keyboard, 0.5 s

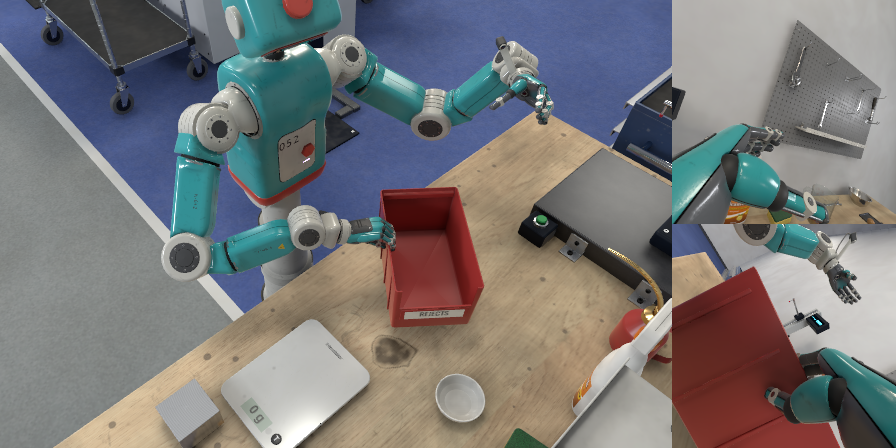R 96 792 631, 58 81 -3, 79 -56 24, 4, tips 11 25 81, 14 43 81, 4 34 82, -8 35 80, -18 40 72. L 286 539 700, -62 11 -77, -70 35 62, 63, tips 10 8 81, 14 -69 82, 3 -70 83, -8 -70 80, -19 -69 68. Camera 934, 0 76 65, 100 0 0

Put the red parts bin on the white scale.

R> a19 r1 s23 e19 x4
